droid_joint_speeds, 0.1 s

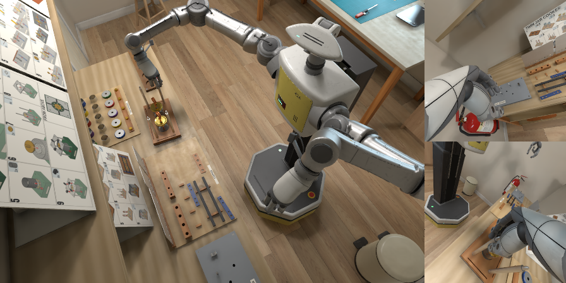R joints 80 82 -82 74 140 -87 -94, 583 -499 1034, 0 0 -100, -15 99 0, 8, tips 16 37 135, 26 62 135, 6 61 136, -11 44 71. L joints 46 115 -7 144 100 -82 75, 426 360 1255, 0 0 -100, -96 -26 0, 35, tips 14 -25 134, 26 -77 136, 7 -77 135, -11 -43 71. Torso joints 725. Base. Camera 659 554 2061, -15 -50 -85, -90 42 -8

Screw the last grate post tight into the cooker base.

[-0.02, 0.09, 0.01, 0.12, 0.02, 0.17, 0.07, 1.00, 0.002, 0.013, 0.000, -0.010, -0.014, 0.000, 0.010, 0.035, 0.002, 0.000, 0.000, 0.000, 0.00, 0.00, 0.01, 0.00, 0.00, -0.01, 0.00, 0.66, 0.000, 0.000, 0.000, 0.000, 0.000, 0.000, 0.000, 0.000, 0.000, 0.000, 0.000, 0.000, 0.000, 0.000, 0.000, 0.00]
